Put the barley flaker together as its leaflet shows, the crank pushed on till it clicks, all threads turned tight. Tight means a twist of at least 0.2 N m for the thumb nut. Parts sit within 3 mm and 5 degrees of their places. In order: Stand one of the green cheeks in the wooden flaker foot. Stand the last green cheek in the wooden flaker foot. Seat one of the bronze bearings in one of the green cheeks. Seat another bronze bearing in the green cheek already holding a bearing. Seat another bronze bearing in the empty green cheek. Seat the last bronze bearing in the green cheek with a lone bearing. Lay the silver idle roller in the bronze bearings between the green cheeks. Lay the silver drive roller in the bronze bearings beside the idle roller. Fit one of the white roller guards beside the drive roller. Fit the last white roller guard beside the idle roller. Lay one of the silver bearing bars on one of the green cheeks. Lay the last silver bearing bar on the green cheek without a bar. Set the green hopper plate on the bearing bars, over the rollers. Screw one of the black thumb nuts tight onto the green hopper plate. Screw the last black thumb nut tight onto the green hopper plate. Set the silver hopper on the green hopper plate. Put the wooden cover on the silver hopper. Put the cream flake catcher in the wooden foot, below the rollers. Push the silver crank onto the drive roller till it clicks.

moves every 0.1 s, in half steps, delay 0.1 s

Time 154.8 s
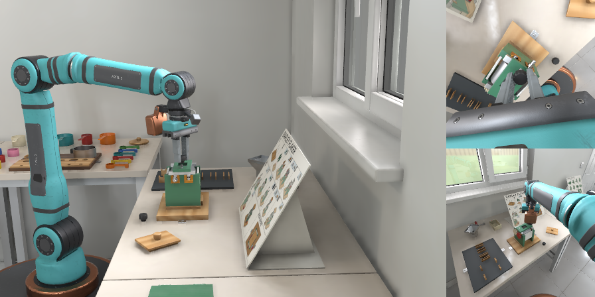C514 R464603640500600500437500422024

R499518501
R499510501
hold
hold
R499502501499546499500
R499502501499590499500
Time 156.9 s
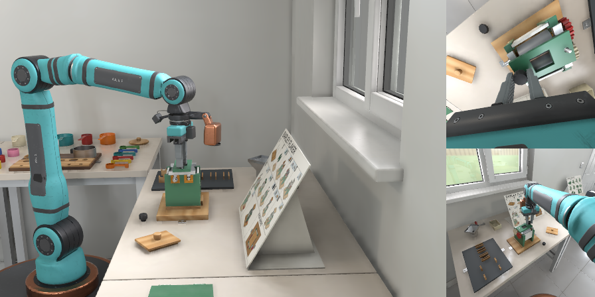C514 R464606640500600500537500593024

R497502503500640500500
R497502503500640500500
R497502503500640500500
R497502503500640500500
R500502503500640500500
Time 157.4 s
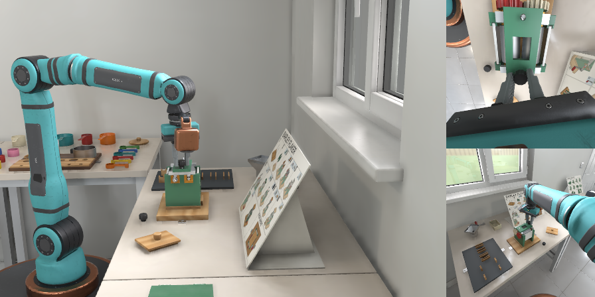C514 R464606640500600500598500518024

R500502503500640500500
R500502503501640499500
R500502503501640499500
R500502503501640499500
R500502503500640500500
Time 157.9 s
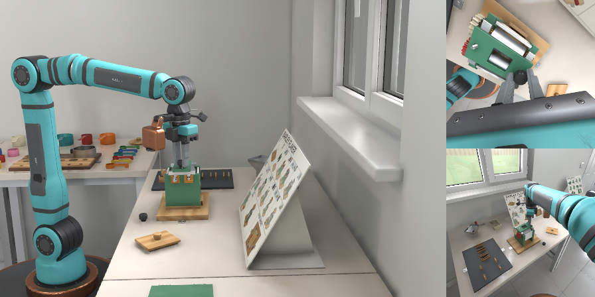C514 R464606640500600500567500426024

R500502503500632500500
R500502503501594499500
R500502503501550499500
hold
hold
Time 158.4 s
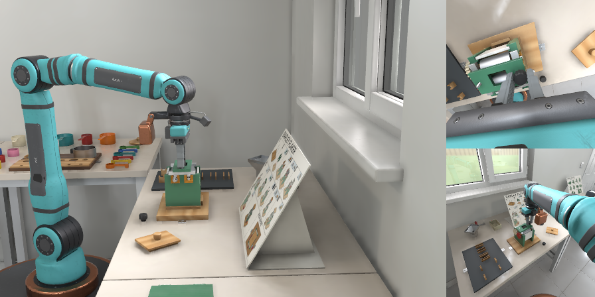C514 R464606640500600500493500400024

hold
R500502503500500500511
hold
hold
hold
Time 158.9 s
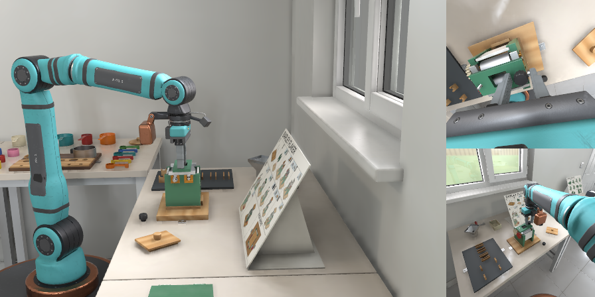C514 R464607640500600500491500400035

R497496500501494499500
R497498500500456500500
R497498500500412500500
R499498501499378499500
R499496501500364500500
